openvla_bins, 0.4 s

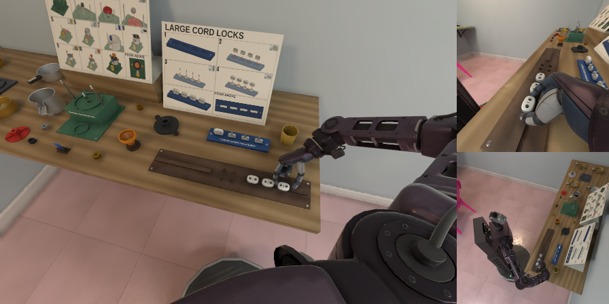R 168 94 575, -16 95 26, -97 -20 15, 25, tips 13 13 104, 12 65 105, 6 37 62, -8 33 56, -18 33 50. Base. Head -22 54. Camera 551, 0 -58 -81

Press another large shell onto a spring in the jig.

128 130 130 128 128 128 63 128 132 128 128 124 128 128 128 128 128 128 128 128 128 128 128 128 128 128 128
